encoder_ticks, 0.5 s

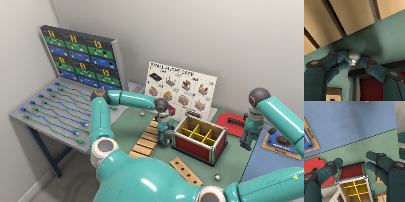R joints 145 87 -94 113 119 -96 -109, 427 -249 248, 0 0 -100, -97 26 0, 45, tips 0 -32 145, 12 30 146, -12 30 147. L joints 107 72 -84 115 -81 72 42, 448 168 18, -8 -12 -99, 92 -39 -3, 22, tips 0 19 145, 12 -20 147, -12 -19 147. Torso joints 386. Base. Camera -337 -371 1124, 60 47 -65, 52 -84 -12
3702,3039,983,3337,3406,957,806,45,0,-32,145,12,30,146,-12,30,147,3263,2865,1089,3353,1122,2870,2522,22,0,19,145,12,-20,147,-12,-19,147,386,0,0,2048

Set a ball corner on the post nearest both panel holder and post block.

3700,3039,983,3337,3405,958,806,45,0,-31,145,12,31,146,-12,30,147,3343,2890,1138,3354,1214,2957,2514,7,0,-2,136,12,-4,141,-12,-3,140,387,0,0,2048
